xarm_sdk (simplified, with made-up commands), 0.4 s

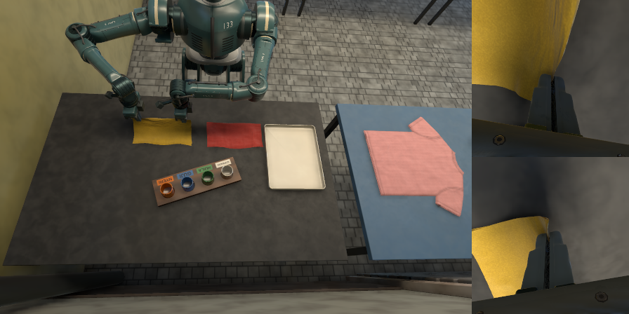R 385 -325 845, -1 -1 -100, -100 1 1, 2. L 385 -124 845, -1 -1 -100, -100 1 1, 2. Base. Camera 995 28 1796, -41 8 -91, 1 100 8
right.set_servo_cartesian([385.4, -324.7, 845.3, 179.4, -0.7, -90.3])
right.set_gripper_position(14)
left.set_servo_cartesian([384.8, -123.5, 845.3, 179.6, -0.5, -90.3])
left.set_gripper_position(14)
base.move(0.0, 0.0, 0.0)

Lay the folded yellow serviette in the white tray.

right.set_servo_cartesian([416.8, -324.6, 917.0, 179.0, -0.7, -90.1])
right.set_gripper_position(29)
left.set_servo_cartesian([415.9, -123.3, 917.0, 179.2, 0.0, -90.1])
left.set_gripper_position(30)
base.move(0.2, 0.0, 0.0)
